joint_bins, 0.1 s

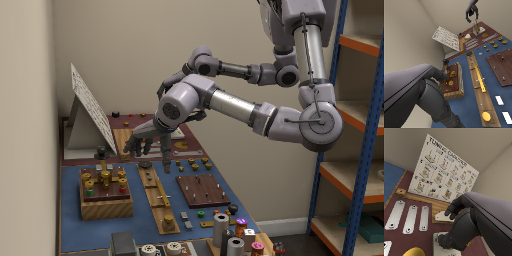R joints -22 16 122 0 -61 25, 373 -349 171, 5 0 -100, 97 -23 5, 44, tips 15 17 124, 23 76 125, 5 76 125, -11 40 66, -27 38 59. L joints -17 37 127 56 -68 -30, 368 290 210, 3 -4 -100, -64 77 -5, 96, tips 15 12 123, 26 -105 124, 5 -106 125, -16 -106 122, -40 -102 103. Torso joints 586. Base. Camera 255 1428 721, 1 -94 -34, -100 -3 5

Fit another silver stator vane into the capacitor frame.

129 130 127 129 128 129 117 128 128 128 128 128 128 128 128 128 128 128 128 128 128 128 131 125 127 127 125 127 255 128 128 128 128 128 128 128 128 128 128 128 128 128 128 128 128 118 135 133
